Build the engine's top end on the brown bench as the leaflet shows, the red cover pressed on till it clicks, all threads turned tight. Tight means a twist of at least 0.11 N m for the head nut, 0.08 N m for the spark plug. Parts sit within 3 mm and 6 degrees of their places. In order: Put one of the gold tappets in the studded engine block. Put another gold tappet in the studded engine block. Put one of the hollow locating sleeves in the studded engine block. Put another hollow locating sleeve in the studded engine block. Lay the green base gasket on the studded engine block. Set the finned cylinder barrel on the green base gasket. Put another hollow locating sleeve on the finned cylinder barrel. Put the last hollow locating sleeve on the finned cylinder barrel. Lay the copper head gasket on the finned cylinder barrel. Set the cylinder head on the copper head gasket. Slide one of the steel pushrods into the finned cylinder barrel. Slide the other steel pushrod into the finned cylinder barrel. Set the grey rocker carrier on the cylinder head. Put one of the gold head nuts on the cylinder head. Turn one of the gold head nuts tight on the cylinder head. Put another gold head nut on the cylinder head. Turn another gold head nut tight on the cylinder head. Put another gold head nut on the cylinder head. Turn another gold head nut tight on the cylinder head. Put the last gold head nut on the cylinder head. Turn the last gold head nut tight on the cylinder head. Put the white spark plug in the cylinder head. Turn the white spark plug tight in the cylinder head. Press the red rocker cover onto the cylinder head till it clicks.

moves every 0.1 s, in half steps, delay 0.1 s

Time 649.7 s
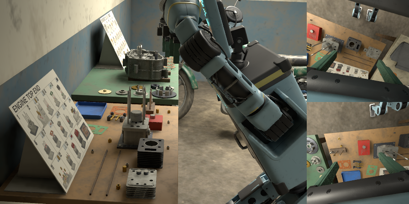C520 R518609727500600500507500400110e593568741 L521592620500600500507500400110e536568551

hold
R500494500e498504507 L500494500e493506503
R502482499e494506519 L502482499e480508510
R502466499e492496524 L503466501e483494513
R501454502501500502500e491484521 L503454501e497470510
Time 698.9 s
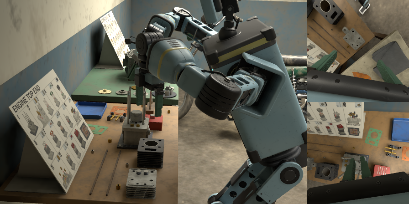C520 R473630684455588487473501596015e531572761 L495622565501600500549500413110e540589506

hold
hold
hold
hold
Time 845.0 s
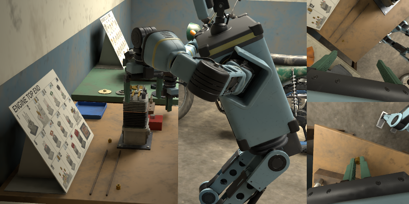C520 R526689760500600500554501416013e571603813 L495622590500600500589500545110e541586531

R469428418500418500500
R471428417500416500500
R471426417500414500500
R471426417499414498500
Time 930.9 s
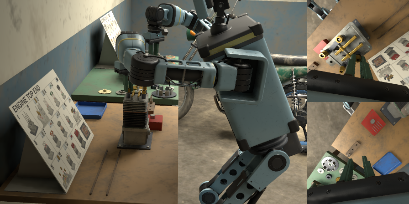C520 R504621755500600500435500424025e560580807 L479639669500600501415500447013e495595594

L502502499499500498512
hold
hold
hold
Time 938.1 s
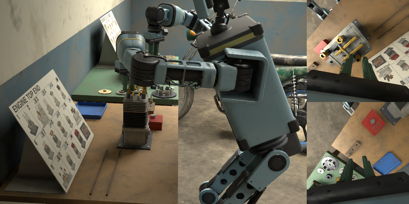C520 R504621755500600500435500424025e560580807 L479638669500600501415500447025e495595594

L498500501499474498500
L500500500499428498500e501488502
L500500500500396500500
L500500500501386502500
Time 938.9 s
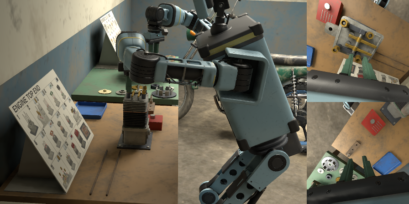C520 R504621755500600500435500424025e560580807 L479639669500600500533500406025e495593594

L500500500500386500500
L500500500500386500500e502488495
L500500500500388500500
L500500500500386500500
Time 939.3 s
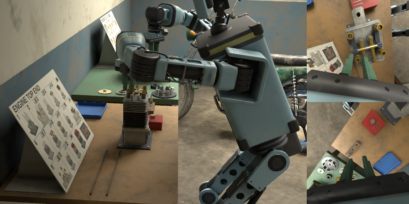C520 R504621755500600500435500424025e560579807 L479638669500600500593500464025e495590594

L500500500500386500500
L500500500500386500500
L500500500500386500500
L500500500500386500500
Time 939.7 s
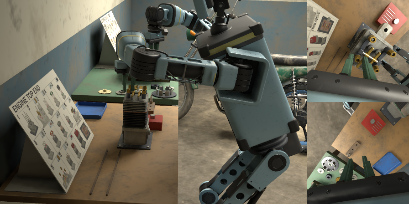C520 R504621755500600500435500424025e560580807 L479639669500600500587499549025e495589594

L500500500500386500500e503484497
L500500500500386500500
L500500500500386500500
L500500500500386500500
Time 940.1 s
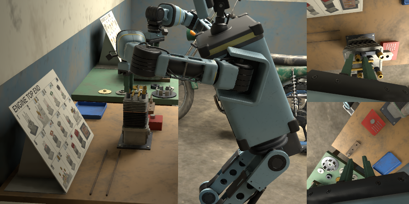C520 R504621755500600500435500424025e560579807 L479639669500600501518499598025e496586594

L500500500500386500500
L500500500500386500500
L500500500500386500500
L500500500500388500500e503480503
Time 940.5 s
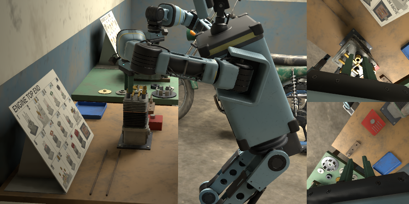C520 R504621755500600500435500424025e560579807 L479639669500600501436499577025e496584593

L500500500500414500500
L501500502500458500500
L500500500
hold
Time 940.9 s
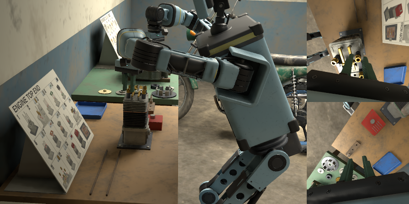C520 R504621755500600500435500424025e560580807 L479639669500600501411500546025e497582594

hold
hold
L500500500500500500475
hold
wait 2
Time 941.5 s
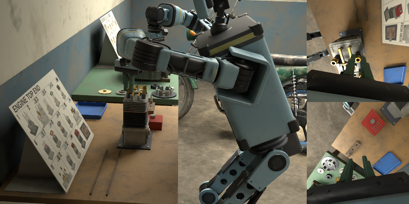C520 R504621755500600500435500424025e560580807 L479639669500600501411500547013e497582594

L500500500500508500500
L500500500500548500500
L500500500500592500500
L500500500500610500500
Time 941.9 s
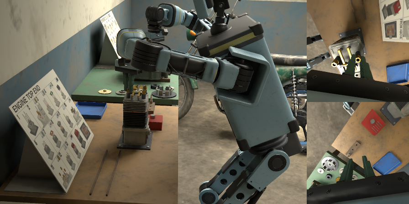C520 R504621755500600500435500424025e560580807 L479639669500600501426500568013e496584594

L500500500500612500500
L500500500500614500500
L500500500500614500500
L500500500500614500500e499506498
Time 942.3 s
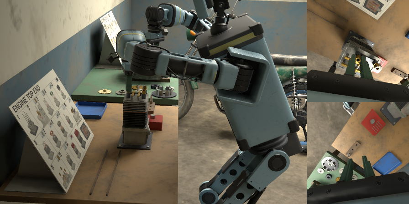C520 R504621755500600500435500424025e560580807 L479639669500600501504499600013e496587594

L501500502500614500500
L501500502500614500500
L501500502500614500500
L501502502500614500500
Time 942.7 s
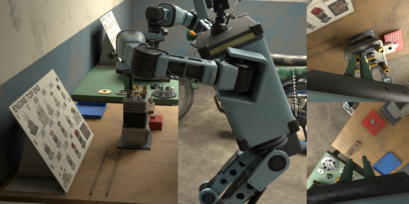C520 R504621755500600500435500424025e560580807 L479639669500600500579500561013e495589594

L501502502500614500500
L501502502500614500500e500502500
L501502502502614499500
L501502502502614499500
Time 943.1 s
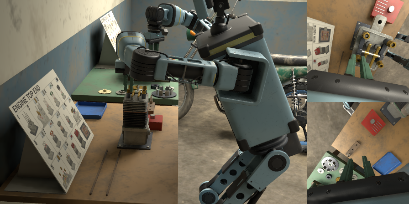C520 R504621755500600500435500424025e560579807 L479639669500600500598500479013e495590594

L501502502500614500500
L503502501500614500500
L503502501500614500500
L503502501500614500500
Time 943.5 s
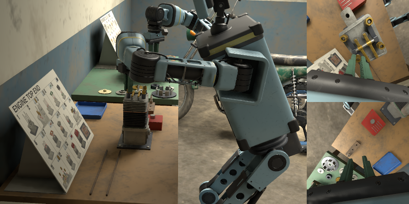C520 R504621755500600500435500424025e560579807 L479639669500600501547501412013e495593594

L503502501500614500500
L503502501499614498500e500502500
L503502501499614498500
L503502501500616500500
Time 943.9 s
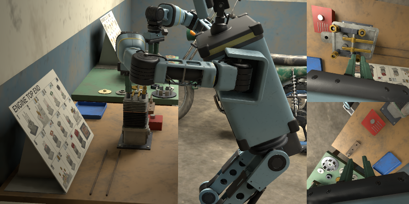C520 R504621755500600500435500424025e560580807 L479639669500600501463501407013e495594594

L503502501500608500500
L502502499500566500500
L502502499500522500500
hold
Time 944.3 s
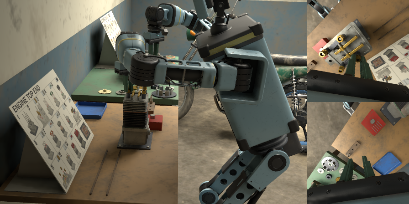C520 R504621755500600500435500424025e560580807 L479639669500600501415501447013e495595594

hold
L502502499500500500512
hold
hold
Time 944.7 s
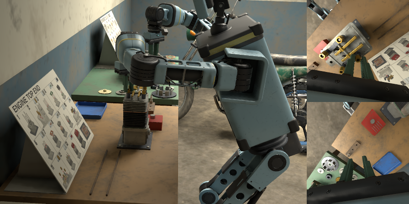C520 R504621755500600500435500424025e560580807 L479639669500600501415501447025e495595594

L500500500
L500500500500472500500
L500500500500426500500
L500500500500396500500
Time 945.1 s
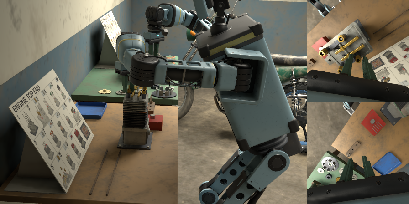C520 R504621755500600500435500424025e560580807 L479639669500600501432501427025e495595594

L500500500500388500500e501486502
L500500500500386500500
L498498501500386500500
L500500500499386498500
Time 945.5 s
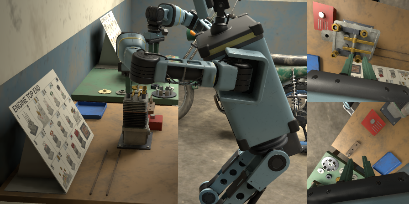C520 R504621755500600500435500424025e560579807 L479639669500600501512501401025e495593594

L500500500500386500500
L500500500500386500500
L500500500500388500500
L500500500500388500500
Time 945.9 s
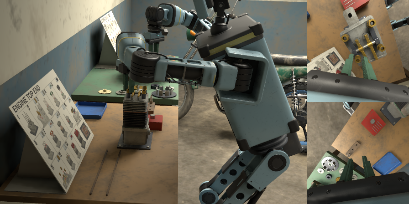C520 R504621755500600500435500424025e560579807 L479639669500600500584500445025e495592594

L500500500500386500500e502486495
L500500500500386500500
L500498500500386500500
L500498500500386500500
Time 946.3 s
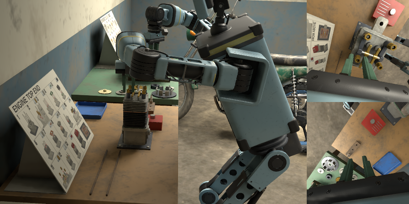C520 R504621755500600500435500424025e560580807 L479639669500600501596499529025e495589594

L500500500500386500500
L500502500500386500500
L500500500500386500500
L500500500500386500500
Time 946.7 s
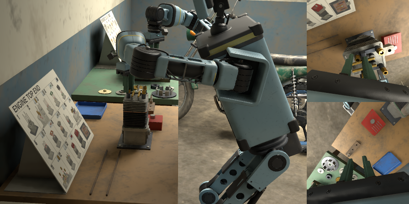C520 R504621755500600500435500424025e560580807 L479639669500600501539499592025e496588594

L500500500500386500500
L500500500500386500500e503484501
L500500500500386500500
L500500500500386500500
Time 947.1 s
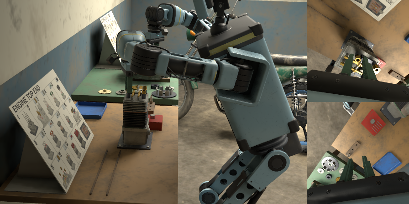C520 R504621755500600500435500424025e560580807 L479639669500600501455499589025e496585593

L500500500499386498500
L500498500500412500500
L500500500500460500500
L500500500
